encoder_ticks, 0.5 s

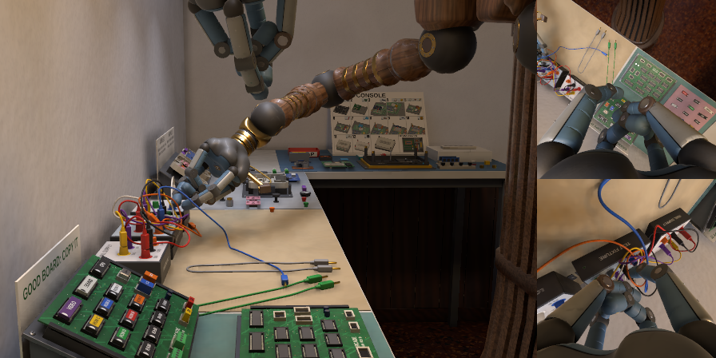R joints 67 77 -108 130 28 -41 51, 681 -130 96, 67 47 -58, 47 33 82, 0, tips 0 20 148, 20 0 179, 0 -24 107, -19 0 179. L joints 73 103 -75 104 129 -101 25, 540 366 363, -23 -30 -93, -96 25 15, 0, tips 0 -20 150, 20 0 179, 0 24 108, -20 0 179. Torso joints 301. Base. Camera 581 1174 383, -6 -98 -18, -100 6 0
2805,2926,814,3524,2368,1577,2634,0,0,20,148,20,0,179,0,-24,107,-19,0,179,2881,3217,1196,3236,3511,898,2338,0,0,-20,150,20,0,179,0,24,108,-20,0,179,301,0,0,2048

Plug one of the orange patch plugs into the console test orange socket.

2768,2920,826,3498,2367,1569,2642,0,0,26,143,20,0,179,0,-26,113,-20,0,179,2881,3217,1197,3236,3511,897,2338,0,0,-26,141,20,0,178,0,26,113,-20,0,178,300,0,0,2048
